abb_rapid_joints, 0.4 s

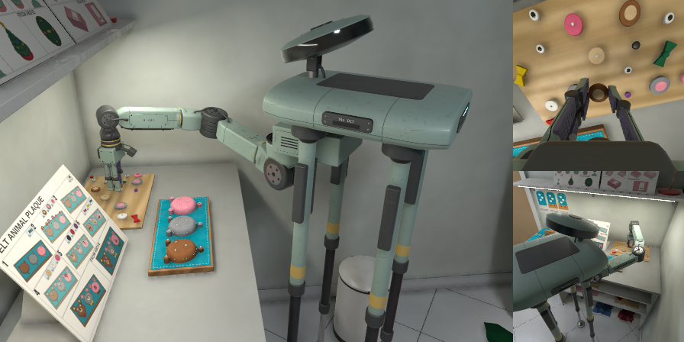R joints 19 100 -85 74 -81 98 -147, 801 192 77, 0 1 -100, 39 -92 0, 32. Torso joints 602. Base. Camera -307 1060 752, 47 -77 -43, -85 -52 1
MoveAbsJ [19.3,100.3,-84.6,73.8,-81.4,97.6,-147.3], vmax, fine, tool0;
g_MoveTo 31.8;
Set_torso [601.9];
Set_base [0.0,0.0,0.0];

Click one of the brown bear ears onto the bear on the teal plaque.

MoveAbsJ [20.7,103.3,-80.7,88.6,-76.4,99.3,-134.0], vmax, fine, tool0;
g_MoveTo 22.8;
Set_base [-0.3,0.0,0.0];
